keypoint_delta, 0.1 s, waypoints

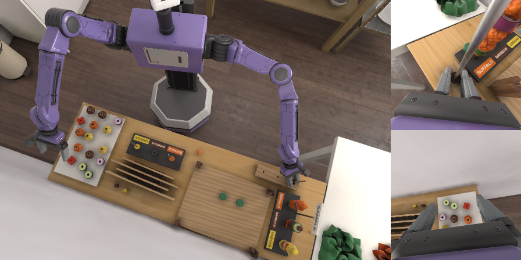R -596 1050 144, -20 79 -58, -95 0 32, 94. L 474 1253 30, 31 71 -63, -90 0 -44, 26. Base. Camera 1303, 0 97 23, 100 0 0

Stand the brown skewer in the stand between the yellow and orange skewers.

R499500501500500499500501500 L498474501506500502495500497 B500500500
